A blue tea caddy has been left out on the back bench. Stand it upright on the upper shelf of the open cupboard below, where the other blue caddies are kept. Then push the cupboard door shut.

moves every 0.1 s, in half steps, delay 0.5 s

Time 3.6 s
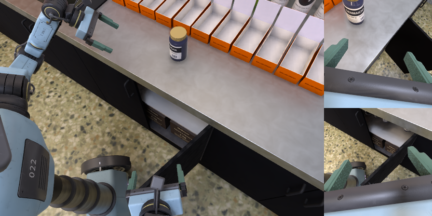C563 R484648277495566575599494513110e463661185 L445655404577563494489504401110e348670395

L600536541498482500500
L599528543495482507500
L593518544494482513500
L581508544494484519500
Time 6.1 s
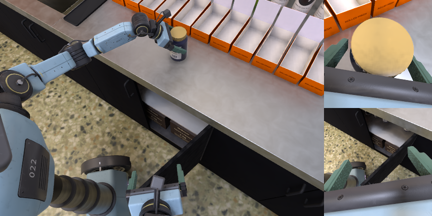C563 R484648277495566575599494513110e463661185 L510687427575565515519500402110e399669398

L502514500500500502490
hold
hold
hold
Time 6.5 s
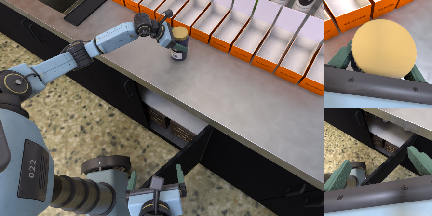C563 R484648277495566575599494513110e463661185 L511687427575564515519501402082e400669398

L500502498
L499488492500502502500
L490470468498508500500
L479456443500512498500
L470462418500518500500e469504506
L466474401500522500500
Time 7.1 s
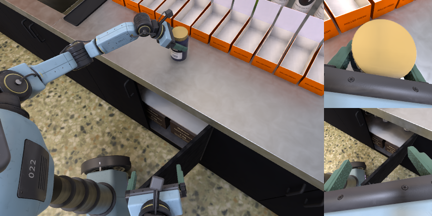C563 R484648277495566575599494513110e463661185 L511687427575564515519501402082e400669398

L463486395500522500500
L459492392500524500500
L455492392500524500500
L455494394500524500500
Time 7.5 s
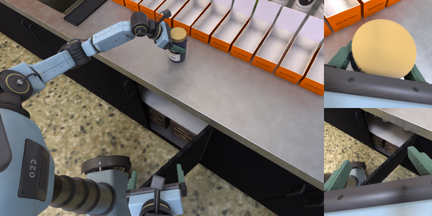C563 R484648277495566575599494513110e463661185 L507681415576565508510501401082e395668399

L453496395500524500500
L450498397500522500500
L448506399498520500500
L448518401498520500500
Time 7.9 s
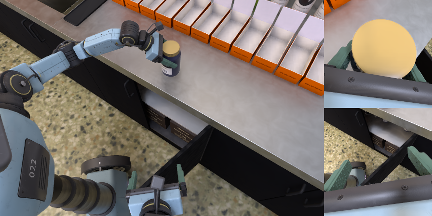C563 R484648277495566575599494513110e463661185 L498679392576565496493501400082e387670400

L453542409500518500500
L461562425500514500500
L473570444500508500500
L483568460500504500500
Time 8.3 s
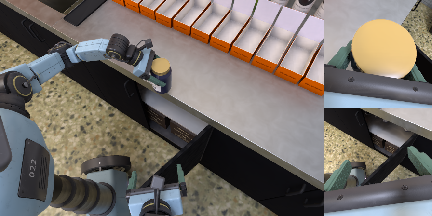C563 R484648277495566575599494513110e463661185 L488679370574565483478501403082e381671400

L491554475
L496536487500502500500
L499516496
hold
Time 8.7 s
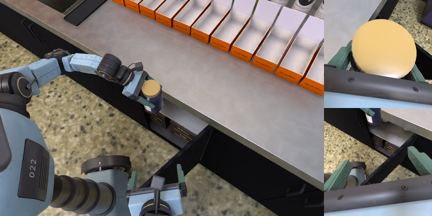C563 R484648277495566575599494513110e463661185 L480691354572565476468501405082e374678395

hold
L498500500
R500506500 L498504500
R500516500e500516500 L500514500e500518498
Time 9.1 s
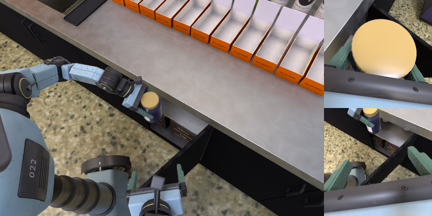C563 R484648277495566575599494513110e463661185 L478700350572565475466501406082e372682391

R500528500e502530500 L500526500e502532498
R500538500e502540500 L500536500e502540500
R500544500e498544500 L500544500e500542500
R498552500e496548498 L498550500e496544498
R500550500e496546498 L498548500e498544498
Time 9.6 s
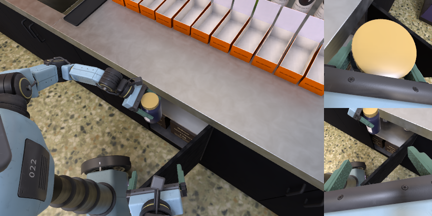C563 R484650277495566575599494513110e462662185 L478702350572565475466501406082e372683391

R500544500e500542500 L500542500e500542500
R500540500e500540500 L500538500e502540500
R498540500e500540500 L500538500e500540500
R498538500e500540500 L500538500e500540500
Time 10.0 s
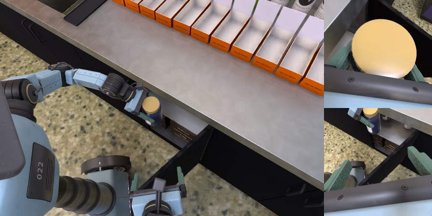C563 R484660277495566575599494513110e462672185 L478712350572565475466501406082e371693391

R500540500e500540500 L500538500e500540502
R500542500e500542500 L500540500e500540502
R500542498e500542500 L498540500e500540502
R500540498e500540500 L498538500e500540500
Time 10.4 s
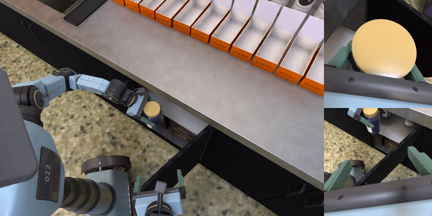C563 R484669277495566575599494513110e462681185 L478721350572565475466501406082e371702391

R500538500e500538500 L500538500e500540500
R500536500e502538500 L500536500e502538500
R500540500e500540500 L500538500e500540500
R500540500e500540500 L500538500e500540500
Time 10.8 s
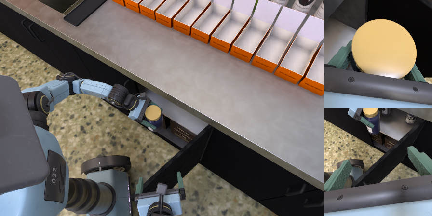C563 R484678277495566575599494513110e462690185 L478730350572565475466501406082e371711391

R500540500e500540500 L498538500e500538502
R500534500e502538502 L498534500e502538502
R498526500e505532505 L500526500e505536505
R500516500e504520502 L500512500e504522502
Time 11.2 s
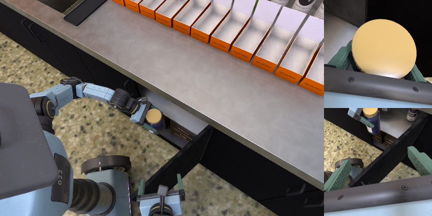C563 R484687277495566575599494513110e462699185 L478739350572565475466501406082e371720391

hold
L500498500
hold
hold
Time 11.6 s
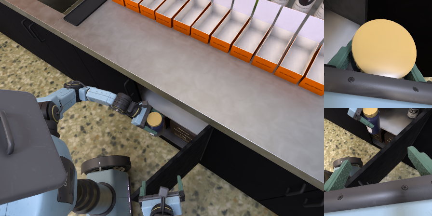C563 R484694277495566575599494513110e462707185 L478747350572565475466501406082e372728391

hold
R498500500 L503510504500498500500
L511522511498496500500
L518542516498492500500
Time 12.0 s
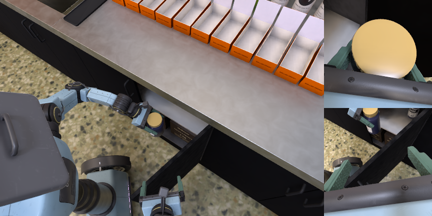C563 R484695277495566575599494513110e463708185 L479747350572565475466501406082e372729391

L526562519500488500500
L530582522500484500500
L533592524498482500500
L537596529498480500500
L544590536500478500500
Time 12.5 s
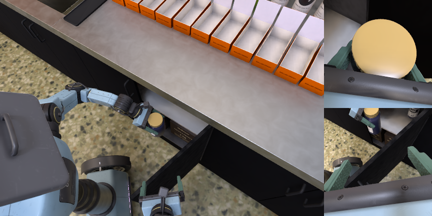C563 R484695277495566575599494513110e463708185 L480750351573564476468500405082e372731389

L552576551500476500500
L558560566500474500500
L565542579500474500500
L566526585500476500500
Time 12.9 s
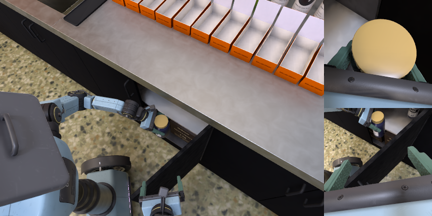C563 R484695277495566575599494513110e463708185 L487769356575564484480499402082e374740379

L568514589502476500500
L567508591500476500500
L565506591500478500500
L562506588500478502500
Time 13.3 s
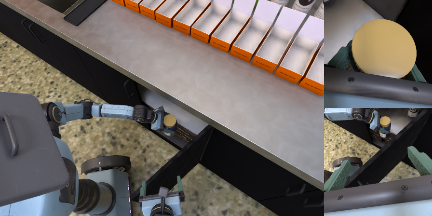C563 R484695277495566575599494513110e463708185 L499785368576564497497499400082e384744371

L551508573500482502500
L541510558500486500500
L527514540500490500500
L517512524500494500500
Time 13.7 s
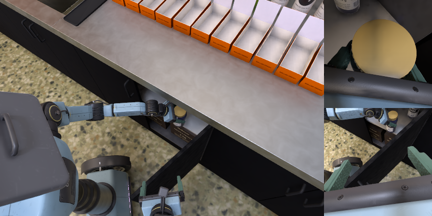C563 R484695277495566575599494513110e463708185 L513789387576565511515499401082e401741370

L508512513
L505510509
L501506504
hold
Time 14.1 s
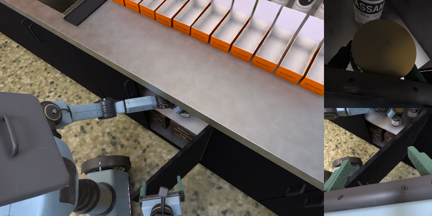C563 R484695277495566575599494513110e463708185 L523793402573565520526500403082e416734369

hold
L500500500500500500500
hold
hold
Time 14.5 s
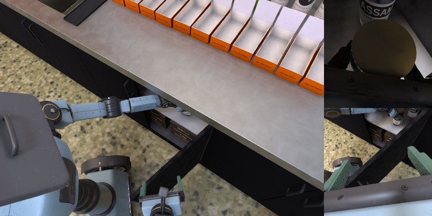C563 R484695277495566575599494513110e463708185 L525795404573565521528499404082e420732368

hold
L500498500
hold
hold
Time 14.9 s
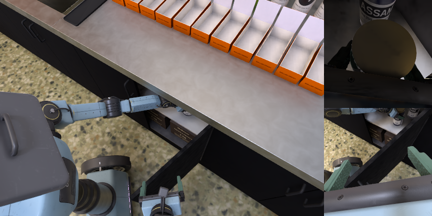C563 R484695277495566575599494513110e463708185 L525795404573565521528500404082e420732368

hold
L500500500500500500528
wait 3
L496502500
L484502496
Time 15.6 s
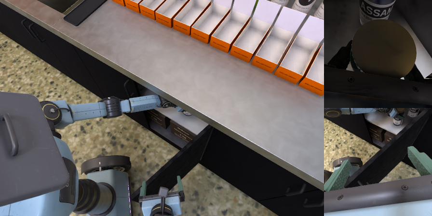C563 R484695277495566575599494513110e463708185 L525795404573565521528500404082e420732368

L469500490500500502500
L442500479500502502500
L420502466500504500500
R500500500 L405512454500508500500
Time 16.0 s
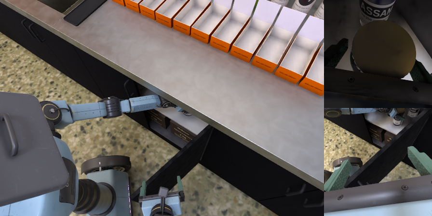C563 R484695277495566575599494513110e463708185 L525795404573565521528500404110e419732368

R502502500500500500460 L402520445500512502500
R506506503500500500460 L405528438500514502500
R507514505498498500460 L407534436500516502500
R513528510494496499460 L407540434500518502500
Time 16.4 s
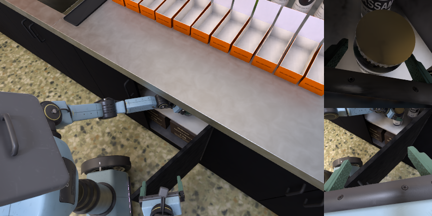C563 R484695277495566575599494513110e463708185 L516795400573565520527500404110e403741370

R520540517492494501460 L409542434500520502500
R525552523490492499460 L407542436500520502500
R527562526490492499460 L404540442500520504500e422492492
R530568520492492499467 L400540447500518504500e421490486
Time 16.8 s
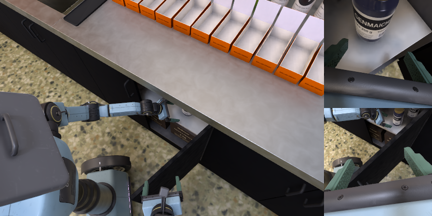C563 R485696278494566575599494513083e463708186 L495800388574566514518500402110e380746369

R534570514494490499500 L397538455500518504500e426480497
R537570509498490500500 L394532465499518506500e430468515
R537570507500490502500 L390528476499518506500e433460522
R535568506500490502500 L385524488501518506500
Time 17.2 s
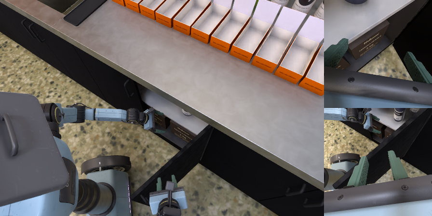C563 R489706282491571570598494518025e464710191 L474808374574568503504501400110e362745368

R529564510500494502500 L385516500501516508500
R516554514500500502500 L394510513501512508500
R504540519498504502500 L407504519501510508500
R496520516498506500500 L431502518501508506500
